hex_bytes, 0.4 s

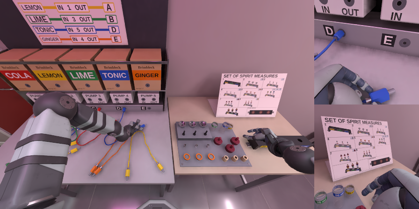R 410 461 273, -37 77 52, 82 0 57, 16, tips 12 19 104, 13 60 106, 5 37 62, -8 34 56. L -109 634 426, 64 70 31, 61 -23 -76, 9, tips 13 -24 105, 13 -54 105, 6 -37 63, -9 -34 56. Base. Head 0 45. Camera 648, 0 71 71, 100 0 0

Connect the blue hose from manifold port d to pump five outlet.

800800800800800800CCF8008008008008008008008008008008008008048037FE800800800FFF82E6BA76384293E75E8008017E08008007DB800800800800800
